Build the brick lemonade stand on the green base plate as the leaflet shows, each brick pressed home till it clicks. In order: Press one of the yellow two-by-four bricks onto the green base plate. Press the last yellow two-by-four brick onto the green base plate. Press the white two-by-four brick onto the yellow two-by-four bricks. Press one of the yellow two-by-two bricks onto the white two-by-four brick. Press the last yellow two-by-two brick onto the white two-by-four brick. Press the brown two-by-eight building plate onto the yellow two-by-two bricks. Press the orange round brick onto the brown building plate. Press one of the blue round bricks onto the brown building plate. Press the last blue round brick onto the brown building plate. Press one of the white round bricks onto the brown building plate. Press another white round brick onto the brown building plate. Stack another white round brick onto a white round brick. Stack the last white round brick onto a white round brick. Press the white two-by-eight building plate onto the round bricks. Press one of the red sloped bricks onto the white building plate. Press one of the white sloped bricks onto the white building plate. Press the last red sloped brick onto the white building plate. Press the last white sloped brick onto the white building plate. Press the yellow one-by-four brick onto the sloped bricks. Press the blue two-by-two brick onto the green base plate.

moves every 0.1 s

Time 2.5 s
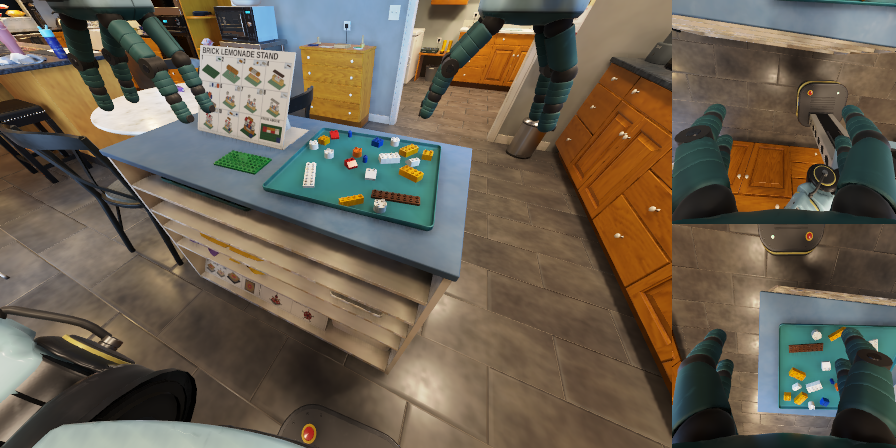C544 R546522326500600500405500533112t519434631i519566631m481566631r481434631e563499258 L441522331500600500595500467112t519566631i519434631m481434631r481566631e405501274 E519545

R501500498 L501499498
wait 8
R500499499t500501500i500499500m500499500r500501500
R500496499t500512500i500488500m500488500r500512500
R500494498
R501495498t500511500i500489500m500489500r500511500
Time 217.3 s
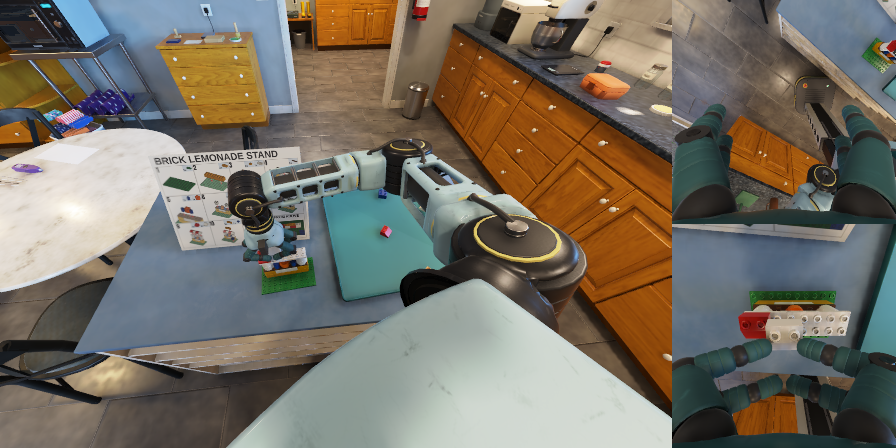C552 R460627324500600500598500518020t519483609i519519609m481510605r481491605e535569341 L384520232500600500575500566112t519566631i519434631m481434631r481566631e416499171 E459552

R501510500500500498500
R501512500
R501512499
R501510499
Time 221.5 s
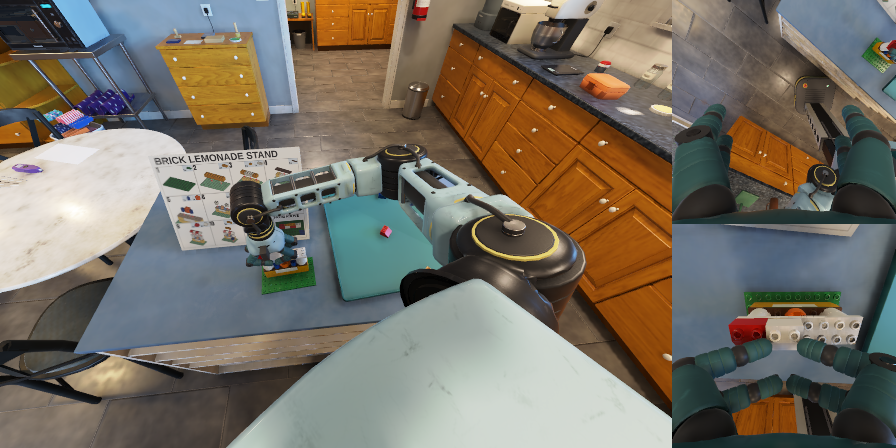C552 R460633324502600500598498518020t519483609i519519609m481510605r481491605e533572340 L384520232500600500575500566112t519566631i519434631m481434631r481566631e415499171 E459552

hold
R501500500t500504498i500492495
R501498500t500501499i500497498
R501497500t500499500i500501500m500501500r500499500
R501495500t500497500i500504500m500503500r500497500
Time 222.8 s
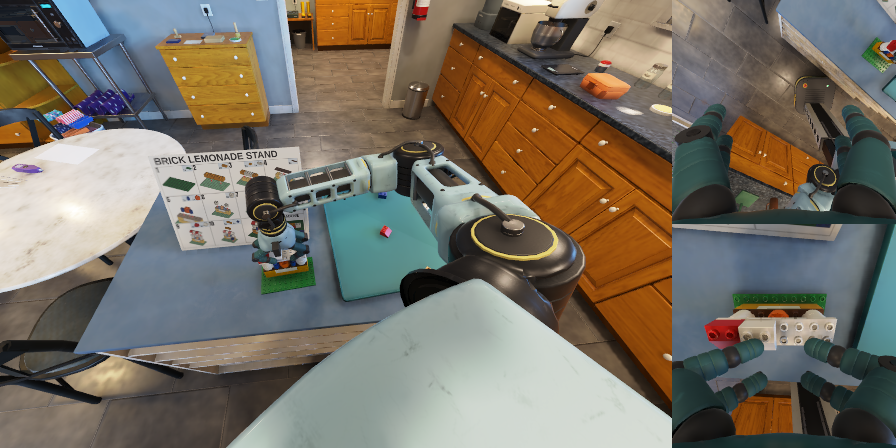C552 R466632326499600500598501518032t519476609i519525609m481524609r481476609e541570341 L384519232500600500575500566112t519566631i519434631m481434631r481566631e415499171 E459552

R501512499
R501512499
Rt500498502
R501508500500500499500
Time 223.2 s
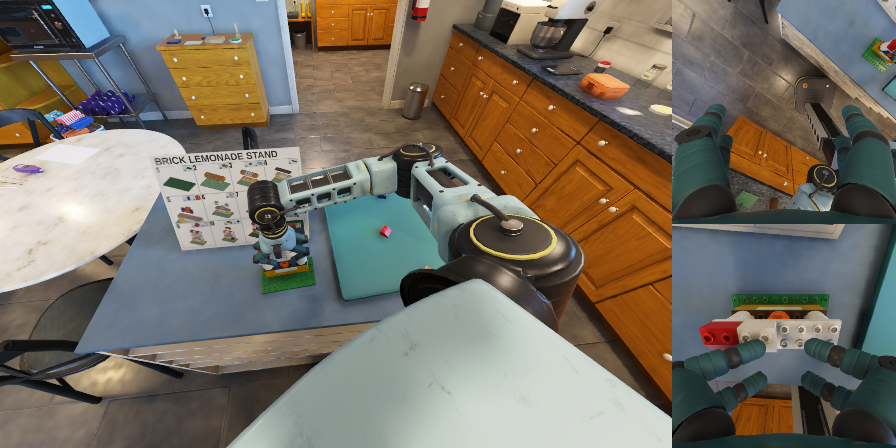C552 R465634327498600501598502518031t519478607i519525609m481524609r481476609e541572341 L384520232500600500575500566112t519566631i519434631m481434631r481566631e415499172 E459552

Rt500497503
hold
Rt500496503
Rt500495504
R502505500t500498503i500499500m500499500r500501500
R503501500t500497503
R503498501
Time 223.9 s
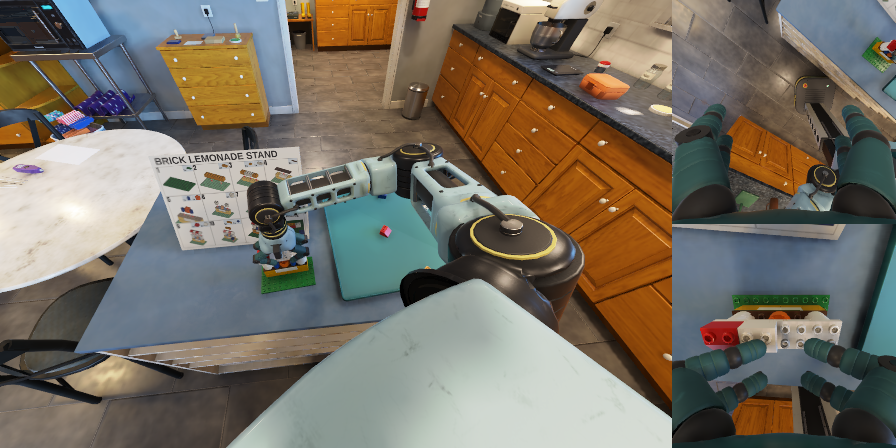C552 R465634327498600501598501518030t519478607i519524609m481523609r481476609e541572341 L383520232500600500575500566112t519566631i519434631m481434631r481566631e415499172 E459552

R503495501t500497504i500499500
R505489501
R508480502499498499500
R519477507500494499500t500501500
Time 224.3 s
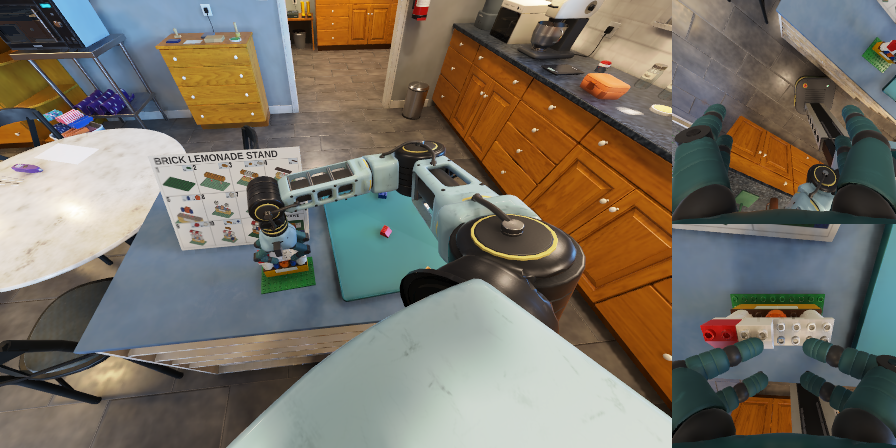C552 R467631327500600500598500519032t519475611i519523609m481523609r481477609e542570341 L384519232500600500575500566112t519566631i519434631m481434631r481566631e416499171 E459552

R536481515500488500500t500501498
R553490522500483500500t500502498
R565500527500481500500
R570508530500481499500
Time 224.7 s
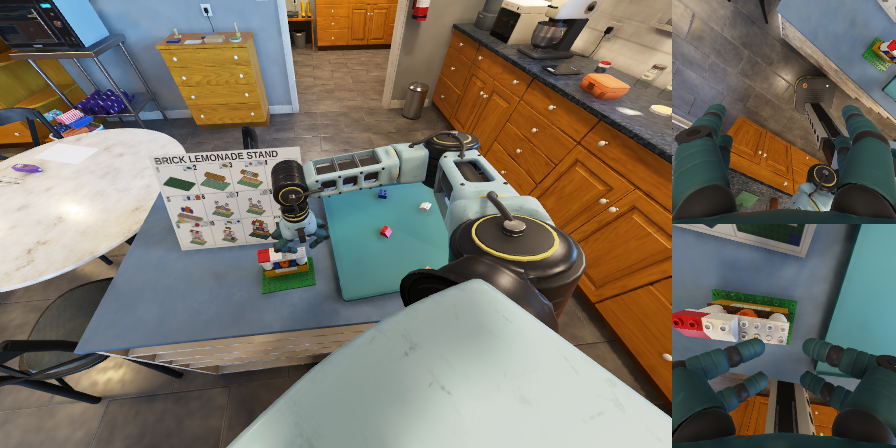C552 R481627333499600500594501534030t519477609i519523609m481523609r481477609e557565341 L384519232500600500575500566112t519566631i519434631m481434631r481566631e416499171 E459552

R572514531500481499500
R571517530500481499500
R570519530500482499500
R570520529500482499500
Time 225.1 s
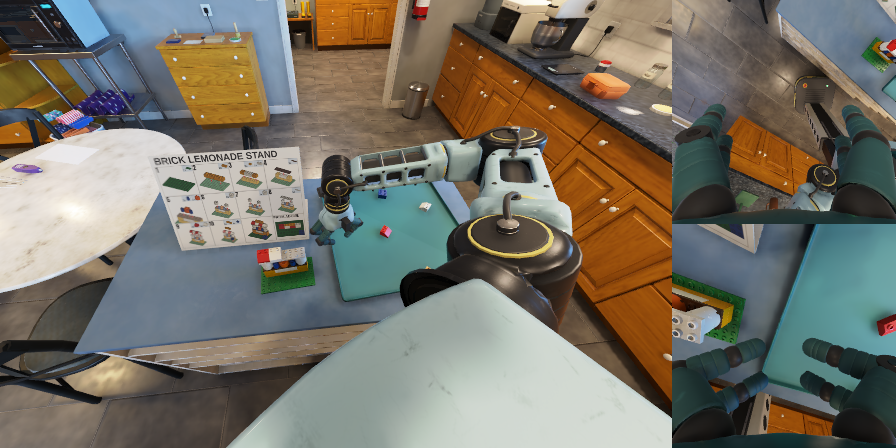C552 R503632343499600500584500554030t519477609i519523609m481523609r481477609e578559333 L384519232500600500575500566112t519566631i519434631m481434631r481566631e415499171 E459552

R570521530500482500500
R570523529500482500500
R569524529501482500500
R566525528501482499500
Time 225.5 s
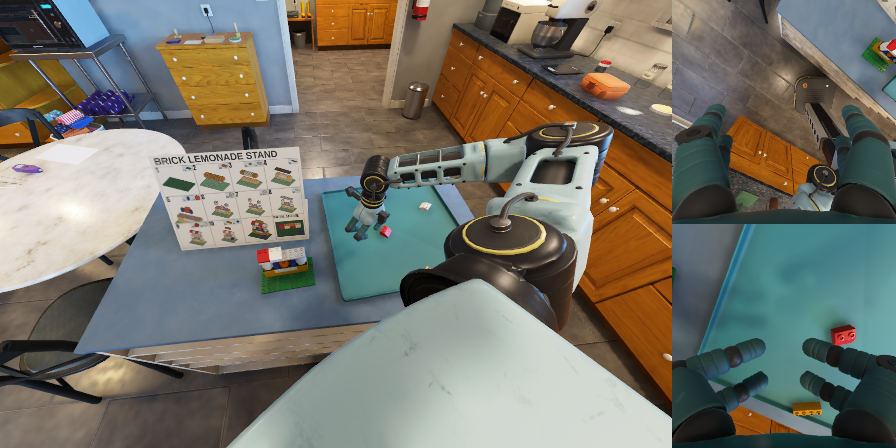C552 R526640353499600499572501570030t519477609i519523609m481523609r481477609e590552324 L383519232500600500575500566112t519566631i519434631m481434631r481566631e415499171 E459552

R562525526501482499500
R553524522501484499500
R542522517501487500500
R527516511501491500500
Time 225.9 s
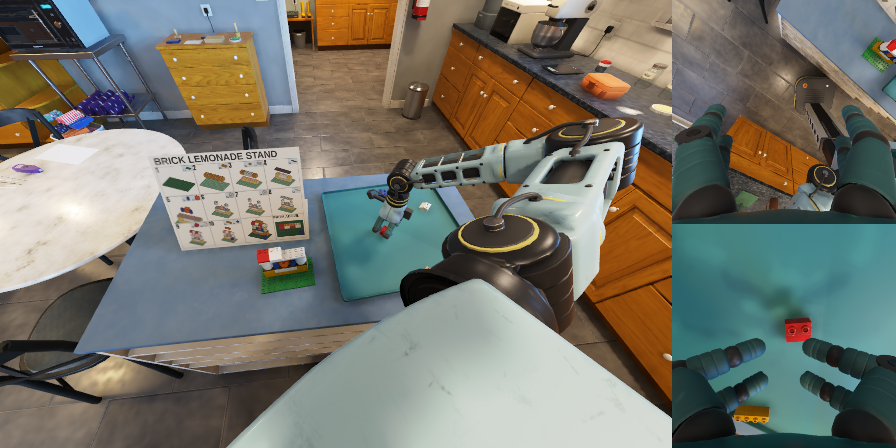C552 R544648361500600500558500582030t519477609i519523609m481523609r481477609e593550320 L383519232500600500575500566112t519566631i519434631m481434631r481566631e415499171 E459552

R515509505
hold
R502500500500499500500
hold
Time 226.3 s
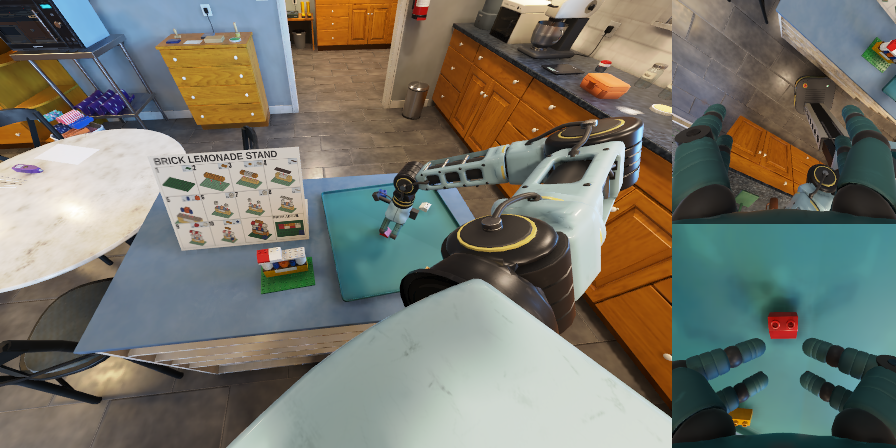C552 R548650362500600500554500584030t519477609i519523609m481523609r481477609e593550320 L383519232500600500575500566112t519566631i519434631m481434631r481566631e415499171 E459552

hold
hold
R499503499
R499507499500499499500
R499512498
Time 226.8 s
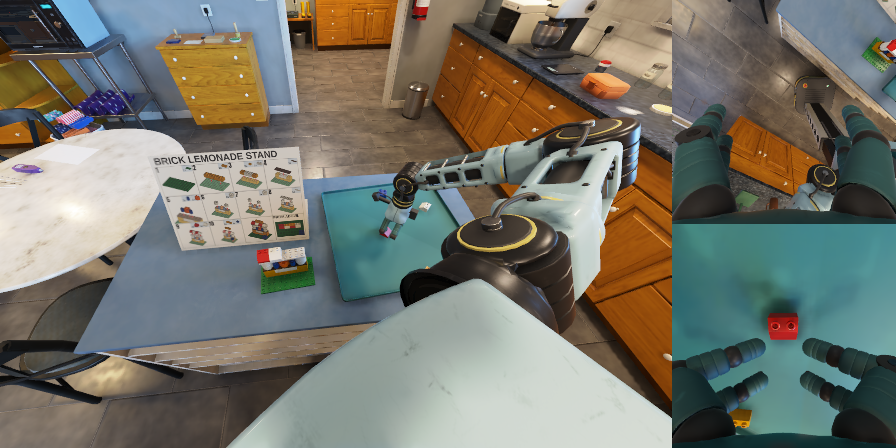C552 R548651362500600500554500584030t519477609i519523609m481523609r481477609e593550321 L383519232500600500575500566112t519566631i519434631m481434631r481566631e415499171 E459552

R499515498
R500515499
R500512499
R500507499
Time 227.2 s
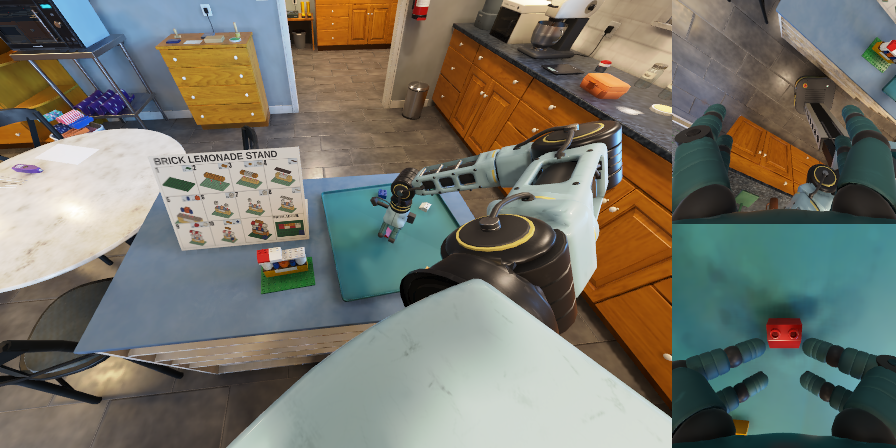C552 R547656362500600499553500585030t519477609i519523609m481523609r481477609e591552322 L383519232500600500575500566112t519566631i519434631m481434631r481566631e415499171 E459552

hold
hold
R500500499
hold
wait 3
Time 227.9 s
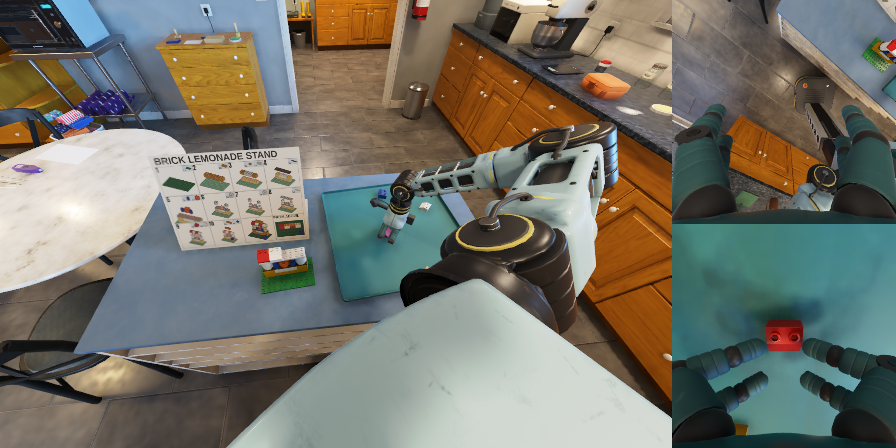C552 R547657362500600500553500585030t519477609i519523609m481523609r481477609e591553323 L383519232500600500575500566112t519566631i519434631m481434631r481566631e415499171 E459552

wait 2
R500500499t500505500i500495500m500495500r500505500
hold
Rt500505500i500495500m500495500r500505500
R500500499t500505500i500495500m500495500r500505500
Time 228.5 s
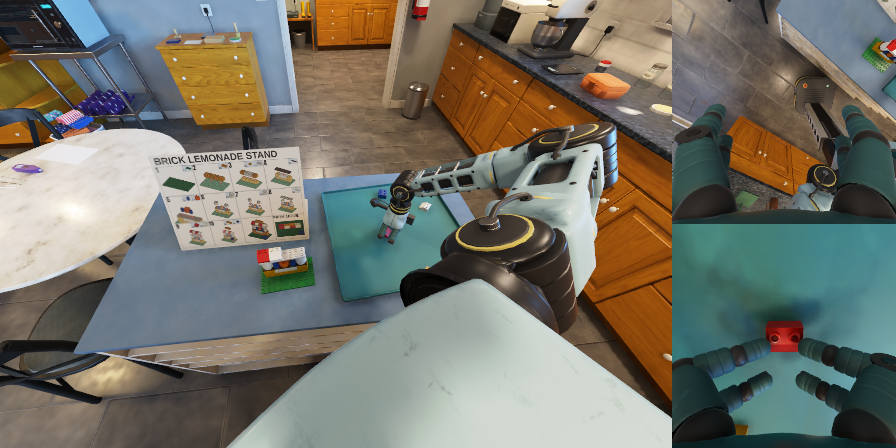C552 R547657362500600500553500585021t519482609i519519609m481518609r481482609e591553323 L383519232500600500575500566112t519566631i519434631m481434631r481566631e415499171 E459552

Rt500500499i500495500m500495500r500505500
Rt500501500i500499500m500499500r500501500
Rt500502498i500496497m500498498r500502498
Rt500506497i500494496m500496496r500504496
Rt500507496i500492495m500494495r500506495
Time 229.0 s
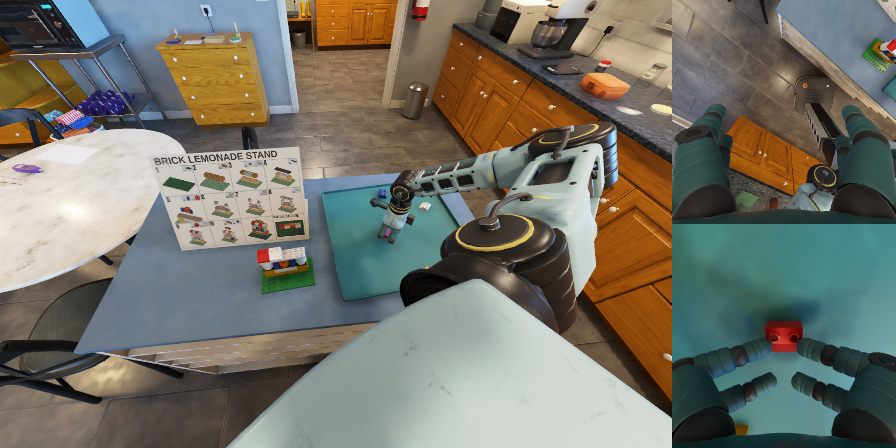C552 R547657362500600500553500585020t519482609i519518609m481514607r481486607e591553323 L383520232500600500575500566112t519566631i519434631m481434631r481566631e415499171 E459552

Rr500505497
Ri500491495
Rm500498500
R499494499500501500500
R495483499500502500500
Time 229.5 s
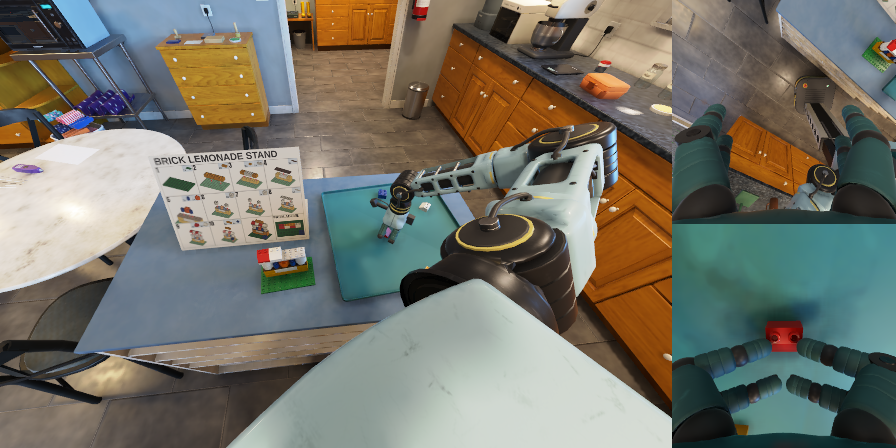C552 R547657362500600500553500585020t519482609i519519609m481509604r481490604e591553323 L383519232500600500575500566112t519566631i519434631m481434631r481566631e415499171 E459552

R483473498500506501500
R465467496500511500500
R447466493500515500500
R435466489500518500500
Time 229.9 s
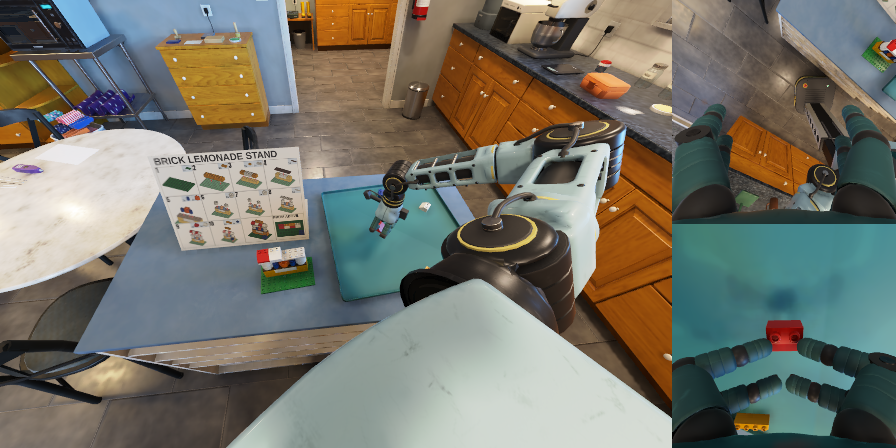C552 R538648361500600500561500579020t519483609i519519609m481509605r481490604e590552323 L383519232500600500575500566112t519566631i519434631m481434631r481566631e415499171 E459552

R430467486500519500500
R429468481500519500500e471514524
R430469477500518500500
R430470473500518500500
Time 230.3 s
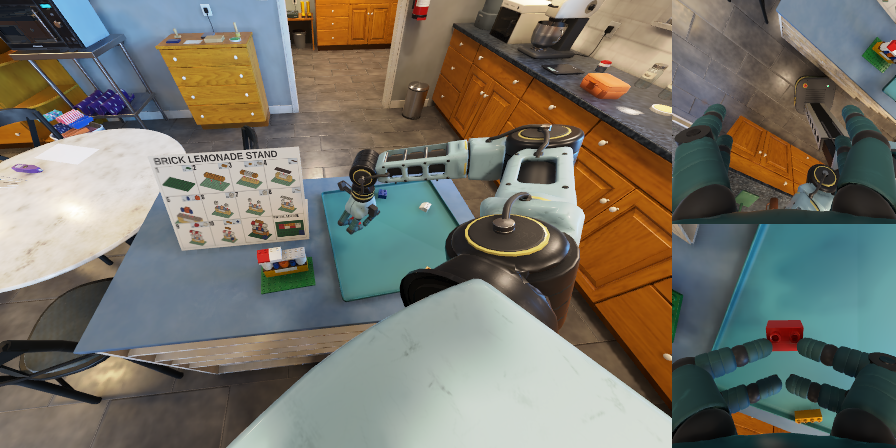C552 R515637356500600500577500564020t519483609i519519609m481509605r481490604e582557330 L383519232500600500575500566112t519566631i519434631m481434631r481566631e415499171 E459552

R431472469500518500500
R432474465500518500500
R433476461500519500500
R435478458500519501500
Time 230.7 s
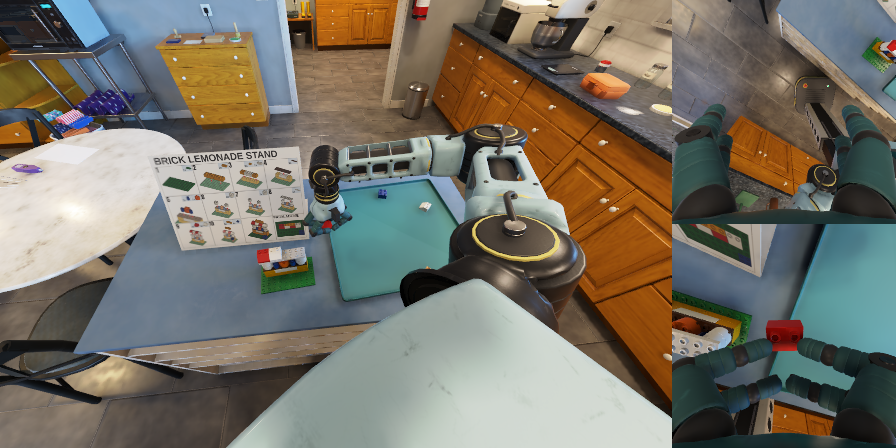C552 R492628346501600500588499547020t519483609i519519609m481509605r481490604e567561338 L384519232500600500575500566112t519566631i519434631m481434631r481566631e415499171 E459552

R439483455500520501500
R444489454500519501500
R454497458500517500500e448511505
R467507467500514500500e461509502
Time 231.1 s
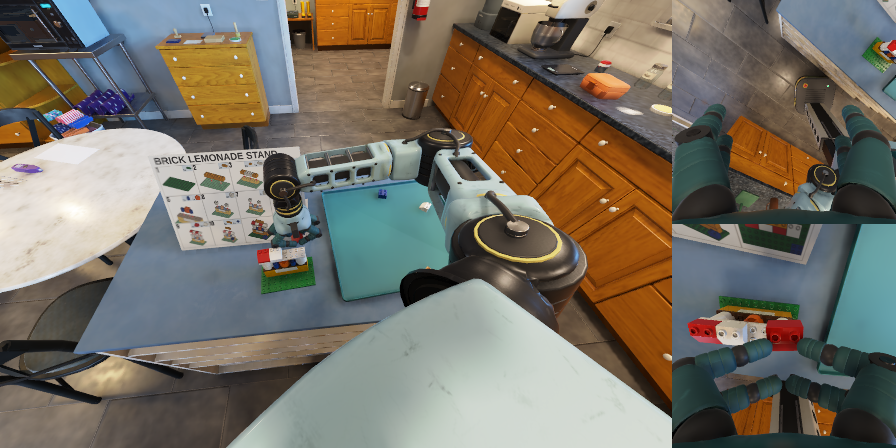C552 R473624332500600500596499527020t519483609i519519609m481509605r481490604e549565342 L384519232500600500575500566112t519566631i519434631m481434631r481566631e416499171 E459552

R480511478500510501500
R491509488
Rt500506497i500490493
hold
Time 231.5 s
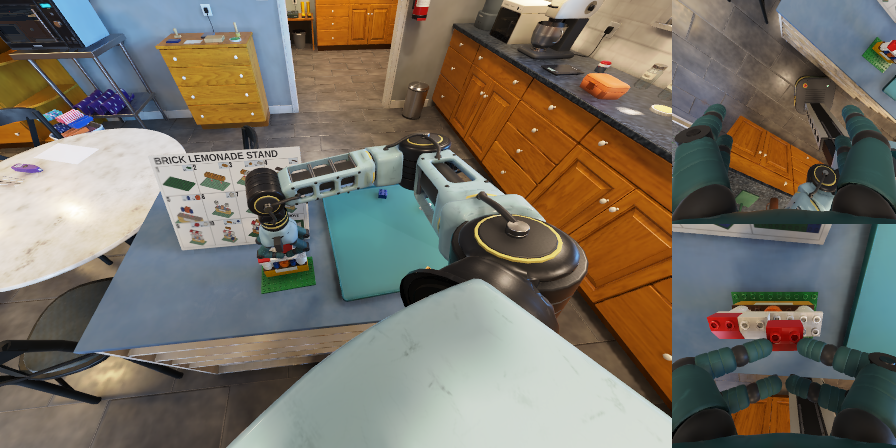C552 R468627326500600501598500518020t519483609i519519609m481509605r481490604e543567342 L384519232500600500575500566112t519566631i519434631m481434631r481566631e416499171 E459552

hold
hold
hold
hold
hold
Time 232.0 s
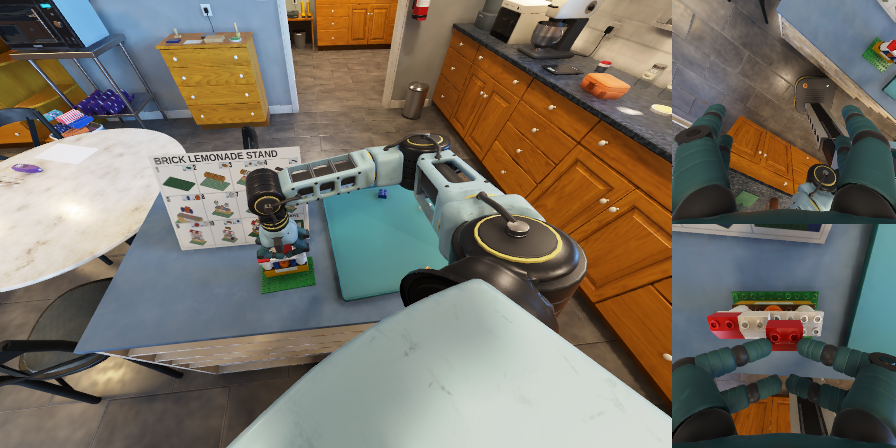C552 R468627326500600500598500519020t519483609i519519609m481509605r481490604e543567342 L384519232500600500575500566112t519566631i519434631m481434631r481566631e416499171 E459552

R502499500
hold
hold
R501500500
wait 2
R501502500499500499500
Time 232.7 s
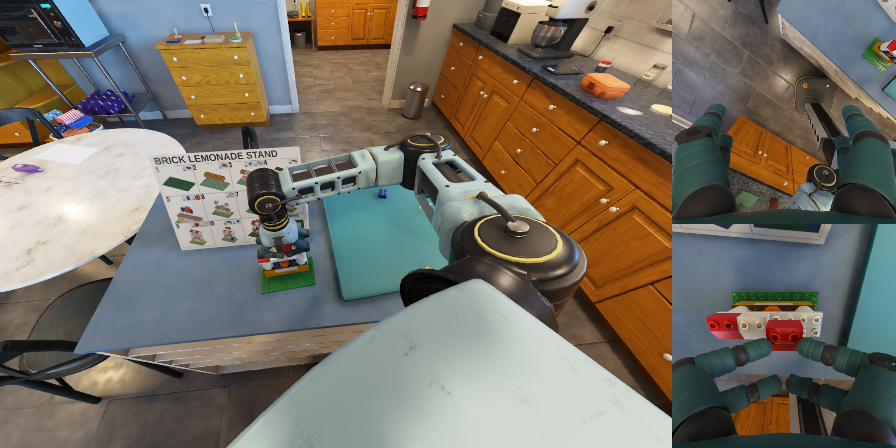C552 R468627326500600500598500519020t519483609i519519609m481509605r481490604e543567342 L384519232500600500575500566112t519566631i519434631m481434631r481566631e416499171 E459552

R500505500498500499500
R500509500
R500511500
R501511500
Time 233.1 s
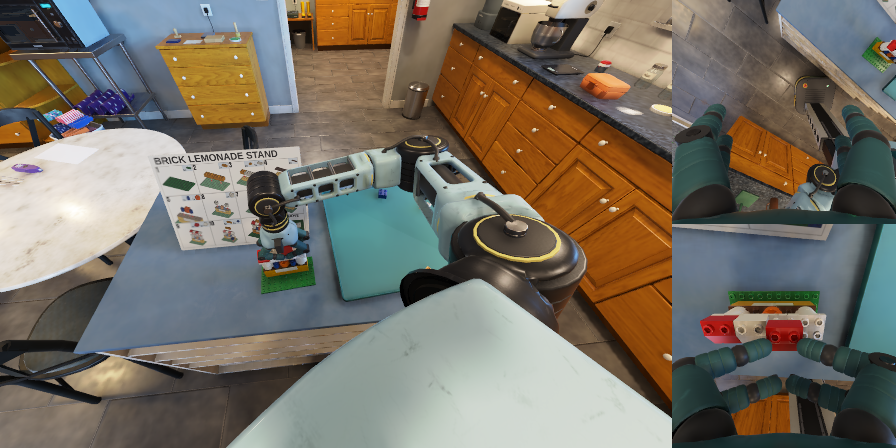C552 R468630326501600499598499519020t519483609i519519609m481509605r481490604e542568342 L384519232500600500575500566112t519566631i519434631m481434631r481566631e416499171 E459552

R501510500
hold
hold
hold
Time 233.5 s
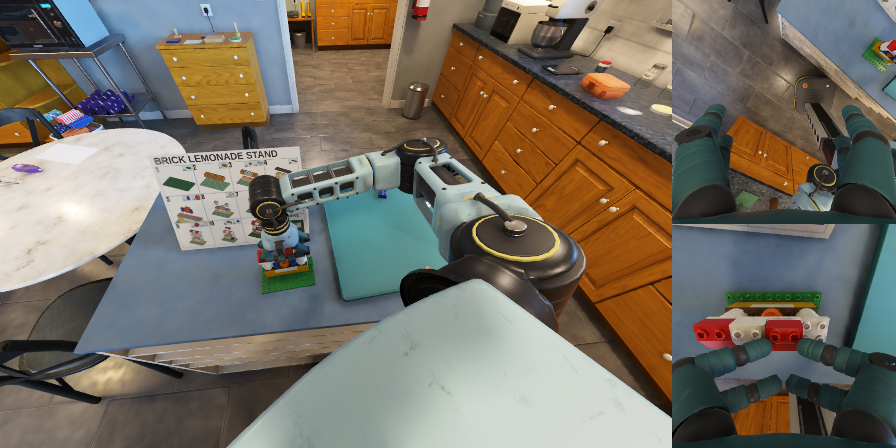C552 R468632327501600499598500519020t519483609i519518609m481509605r481490604e542569341 L384519232500600500575500566112t519566631i519434631m481434631r481566631e415499171 E459552

hold
R501501499500501500500
R500501499
R500502499
R500503499
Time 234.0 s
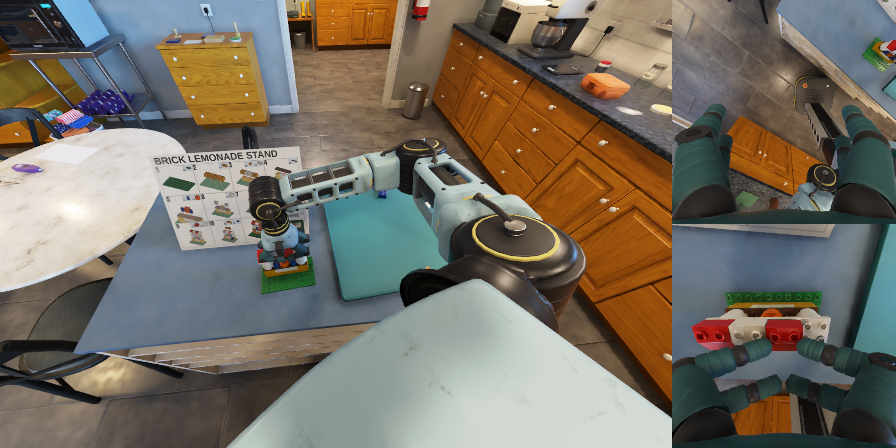C552 R468633326501600498598499518020t519483609i519518609m481509605r481490604e542569341 L384519232500600500575500566112t519566631i519434631m481434631r481566631e415499171 E459552

R501503499
R501503499
hold
R501503499
hold
R501503499499500500500
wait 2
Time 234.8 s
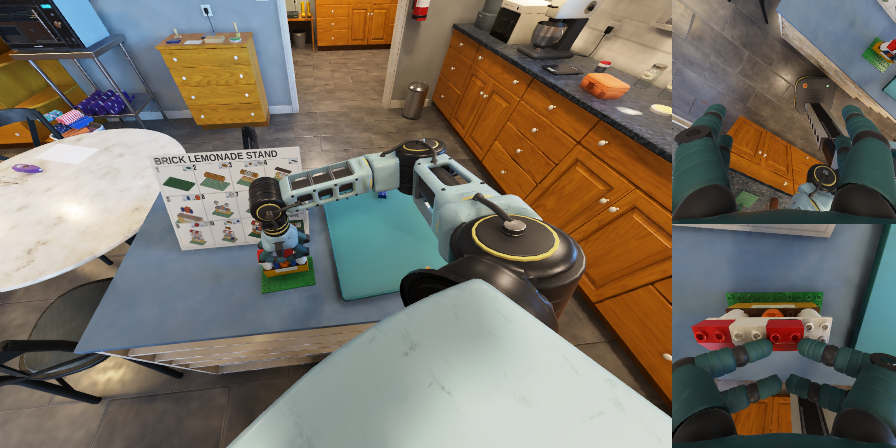C552 R467633327500600499598500518020t519483609i519519609m481509605r481490604e542570341 L384519232500600500575500566112t519566631i519434631m481434631r481566631e415499171 E459552

R501501500t500503499i500494497
R501499500t500500501i500500501
R501497500t500498500i500502500m500502500r500498500
R502495500t500495500i500505500m500505500r500496500
R504493500501500500500t500492500i500506501m500512502r500489502
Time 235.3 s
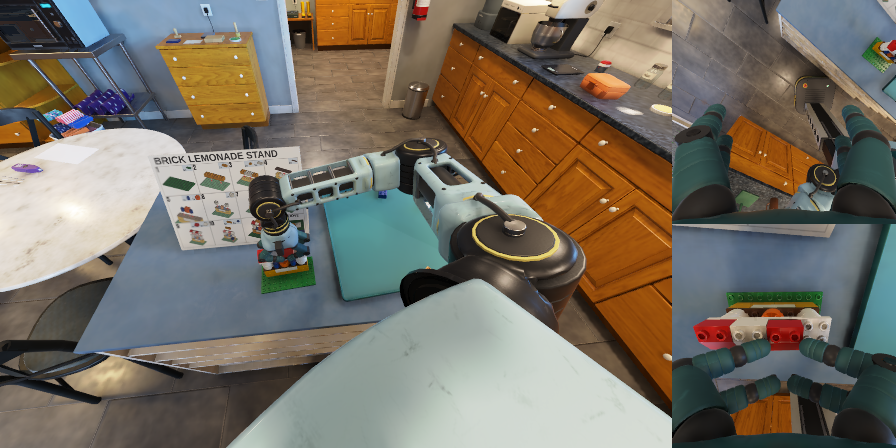C552 R468632326501600498598500518025t519480609i519522609m481512605r481488604e542569341 L384519232500600500575500566112t519566631i519434631m481434631r481566631e416499171 E459552

R508491501502500501500t500494500i500504500m500512503r500489503
R515493502m500510503r500490504
R520497504m500506503
R517502503m500504502r500496502
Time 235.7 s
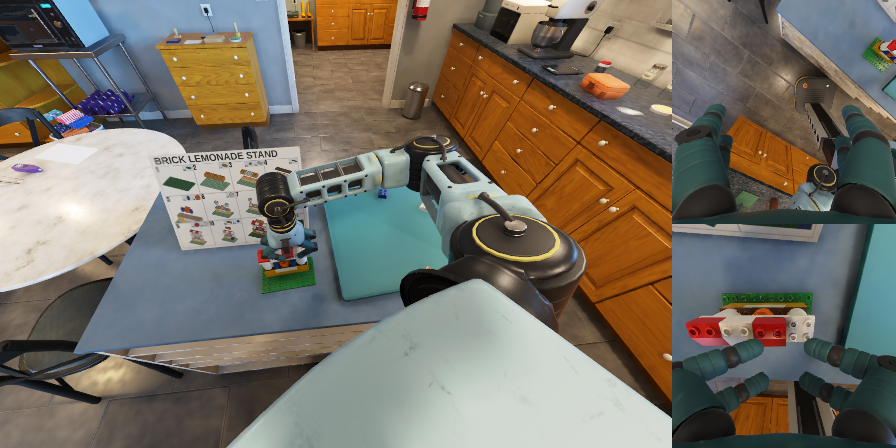C552 R472630327499600500598501518033t519475609i519524609m481523608r481478608e546568342 L384519232500600500575500566112t519566631i519434631m481434631r481566631e416499171 E459552

R511507502
R504510500
R501511500
R501511499
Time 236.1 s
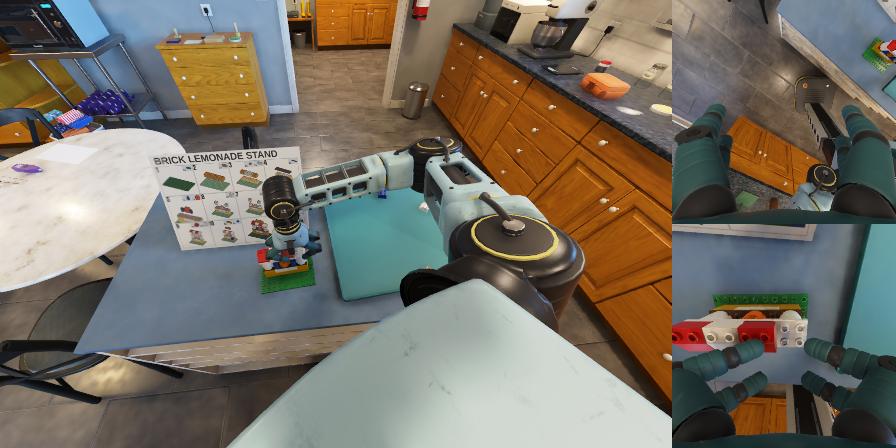C552 R473633328499600500598501518032t519477608i519524609m481524609r481476609e548569341 L384519232500600500575500566112t519566631i519434631m481434631r481566631e415499171 E459552

R501512499t500499501
Rt500498502
R501509500
Rt500497503
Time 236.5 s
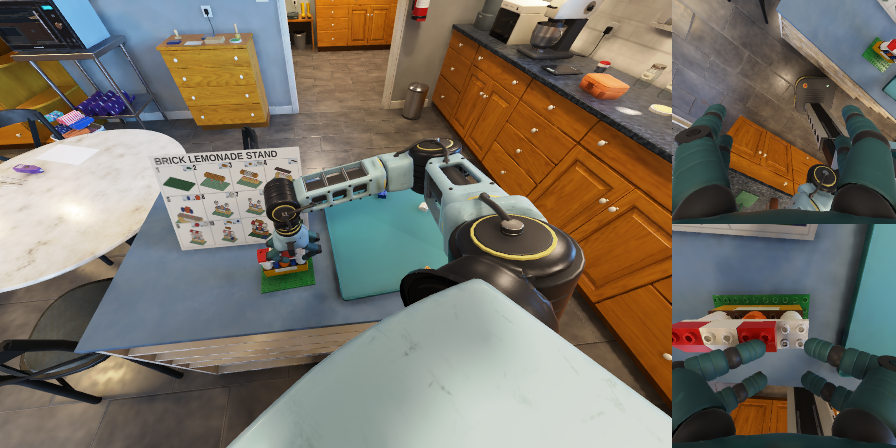C552 R473634329498600501598502518030t518478607i519524609m481524609r481476609e548569342 L383519232500600500575500566112t519566631i519434631m481434631r481566631e415499172 E459552

hold
Rt500496504
Rt500495504
R502506500t500498503i500499500m500499500r500501500
R503502501t500497503
R503499501
R503496501t500497504i500499500
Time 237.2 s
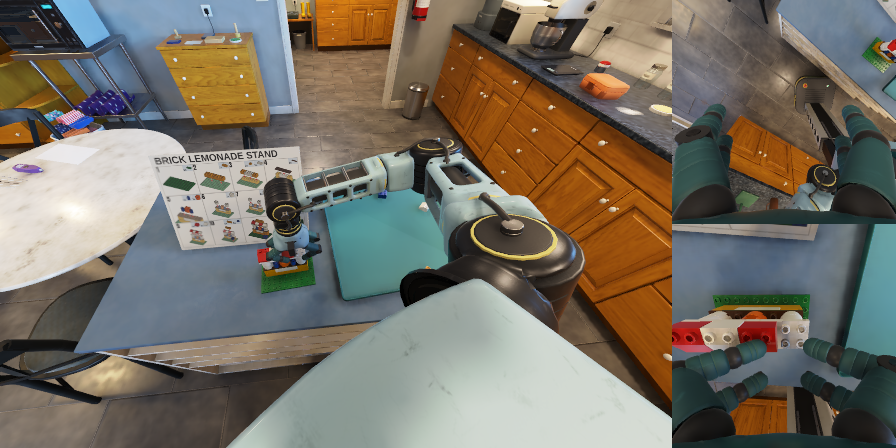C552 R473634328498600501598501518030t518478608i519524609m481523609r481477609e549569342 L383519232500600500575500566112t519566631i519434631m481434631r481566631e415499172 E459552

R505490501499502498500t500497504
R509481501499505499500
R521477505500514499500t500499500
R538480510500526500500t500501498
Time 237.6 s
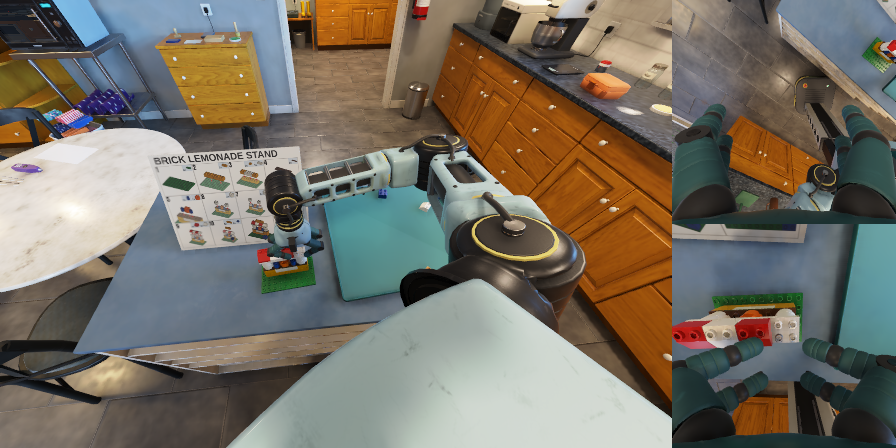C552 R476629328500600500599500512032t518475612i519523609m481523609r481477609e552567341 L384519232500600500575500566112t519566631i519434631m481434631r481566631e416499171 E459552

R555488518500535499500t500502498
R566496523499540500500
R571502527499542499500
R572506530500541499500
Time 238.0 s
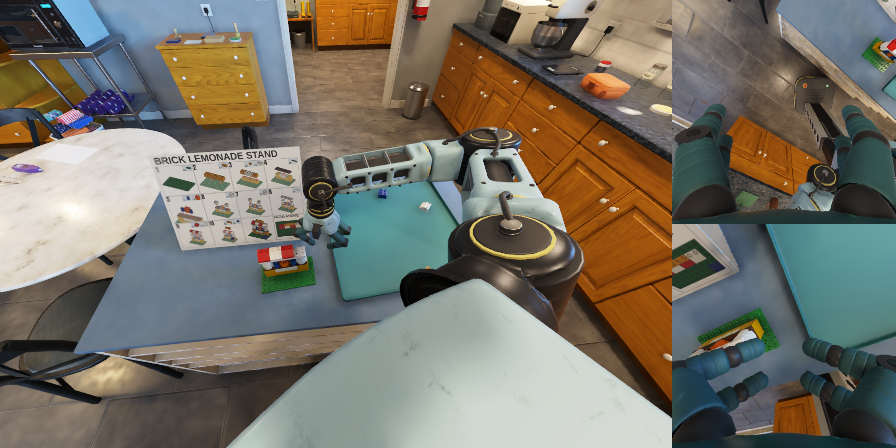C552 R495627335499600500596501471030t518477610i519523609m481523609r481477609e571561336 L384519232500600500575500566112t519566631i519434631m481434631r481566631e415499171 E459552

R571508532500540499500
R570510534500539499500
R569511536500538499500
R568513537500538499500
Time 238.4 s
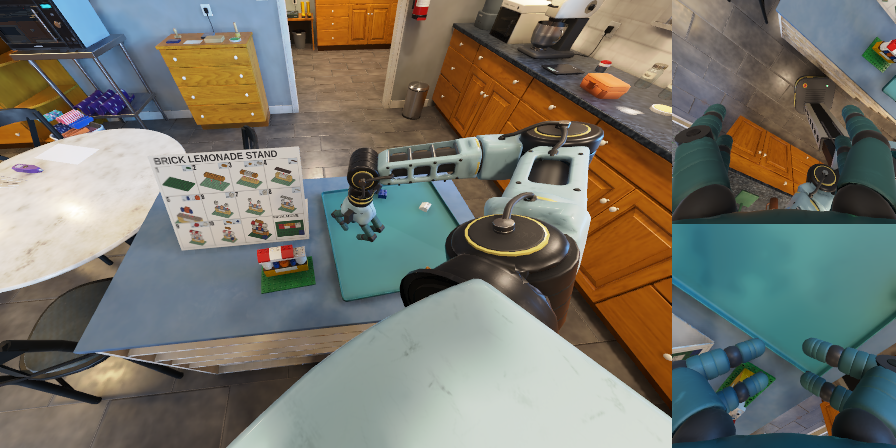C552 R517630346500600500574500432030t518477610i519523609m481523609r481477609e588553326 L383519232500600500575500566112t519566631i519434631m481434631r481566631e415499171 E459552

R567514539500537499500
R565514540500537500500
R564515542501537499500
R563515543501537499500
